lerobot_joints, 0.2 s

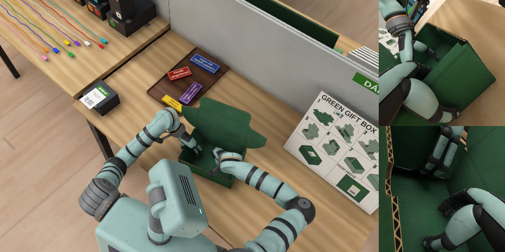R joints 80 40 -77 105 66 -65 66, 499 16 15, 0 0 -100, 73 69 0, 49, tips 12 9 105, 17 71 105, 3 69 105. L joints 40 28 -10 101 110 -118 -8, 481 134 30, 0 -7 -100, -5 100 -7, 45, tips 13 -13 104, 18 -71 105, 4 -71 105. Torso joints 187. Base. Camera -116 -202 1356, 45 26 -85, 48 -88 -1
{"right_j1.pos": 79.7, "right_j2.pos": 39.9, "right_j3.pos": -76.6, "right_j4.pos": 104.6, "right_j5.pos": 65.6, "right_j6.pos": -64.7, "right_j7.pos": 65.7, "right_grip.pos": 61, "right_thumb_x.pos": 12.0, "right_thumb_y.pos": 8.6, "right_thumb_z.pos": 104.5, "right_index_x.pos": 17.3, "right_index_y.pos": 71.4, "right_index_z.pos": 104.9, "right_middle_x.pos": 3.5, "right_middle_y.pos": 69.0, "right_middle_z.pos": 104.6, "left_j1.pos": 39.7, "left_j2.pos": 27.9, "left_j3.pos": -9.7, "left_j4.pos": 101.4, "left_j5.pos": 110.0, "left_j6.pos": -117.5, "left_j7.pos": -7.9, "left_grip.pos": 56, "left_thumb_x.pos": 13.1, "left_thumb_y.pos": -12.9, "left_thumb_z.pos": 104.2, "left_index_x.pos": 17.6, "left_index_y.pos": -70.6, "left_index_z.pos": 105.4, "left_middle_x.pos": 3.5, "left_middle_y.pos": -71.0, "left_middle_z.pos": 105.0, "t1.pos": 187.2, "forward.pos": 0.0, "left.pos": 0.0, "turn_left.pos": 0.0}

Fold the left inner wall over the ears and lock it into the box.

{"right_j1.pos": 78.7, "right_j2.pos": 39.7, "right_j3.pos": -76.9, "right_j4.pos": 104.2, "right_j5.pos": 64.4, "right_j6.pos": -63.8, "right_j7.pos": 65.2, "right_grip.pos": 62, "right_thumb_x.pos": 13.0, "right_thumb_y.pos": 8.3, "right_thumb_z.pos": 104.9, "right_index_x.pos": 17.4, "right_index_y.pos": 70.3, "right_index_z.pos": 105.0, "right_middle_x.pos": 3.6, "right_middle_y.pos": 70.6, "right_middle_z.pos": 105.5, "left_j1.pos": 39.9, "left_j2.pos": 27.9, "left_j3.pos": -10.3, "left_j4.pos": 101.1, "left_j5.pos": 109.4, "left_j6.pos": -118.4, "left_j7.pos": -7.3, "left_grip.pos": 44, "left_thumb_x.pos": 13.0, "left_thumb_y.pos": -18.1, "left_thumb_z.pos": 103.7, "left_index_x.pos": 17.6, "left_index_y.pos": -66.4, "left_index_z.pos": 105.4, "left_middle_x.pos": 3.5, "left_middle_y.pos": -66.0, "left_middle_z.pos": 105.0, "t1.pos": 186.8, "forward.pos": 0.0, "left.pos": -0.1, "turn_left.pos": 0.0}
